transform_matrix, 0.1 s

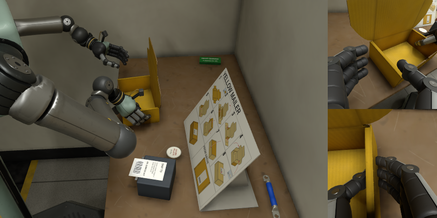R 487 12 39, 57 -19 -80, -29 -96 2, 3, tips 0 -25 143, 23 -4 144, 0 -4 144, -23 -4 144. L 516 315 133, 52 -78 -35, -81 -57 8, 50, tips 0 35 145, 23 -33 147, 0 -33 147, -23 -33 146. Base. Camera 124 -895 942, 34 67 -66, 89 -46 -2
right matrix: 0.771 -0.292 0.566 0.487 -0.222 -0.956 -0.191 0.012 0.597 0.021 -0.802 0.039; gripper: 0.003; thumb: 0.000 -0.025 0.143; index: 0.023 -0.004 0.144; middle: 0.000 -0.004 0.144; ring: -0.023 -0.004 0.144
left matrix: 0.265 -0.814 0.517 0.516 -0.238 -0.575 -0.783 0.315 0.934 0.084 -0.346 0.133; gripper: 0.050; thumb: 0.000 0.035 0.145; index: 0.023 -0.033 0.147; middle: 0.000 -0.033 0.147; ring: -0.023 -0.033 0.146
base: 0.000 0.000 0.000

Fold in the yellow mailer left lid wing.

right matrix: 0.779 -0.289 0.557 0.485 -0.211 -0.956 -0.201 0.011 0.591 0.039 -0.806 0.028; gripper: 0.000; thumb: 0.000 0.006 0.130; index: 0.023 -0.018 0.136; middle: 0.000 -0.019 0.136; ring: -0.023 -0.018 0.136
left matrix: 0.256 -0.820 0.512 0.535 -0.243 -0.568 -0.787 0.313 0.936 0.077 -0.344 0.134; gripper: 0.051; ring: -0.023 -0.033 0.147
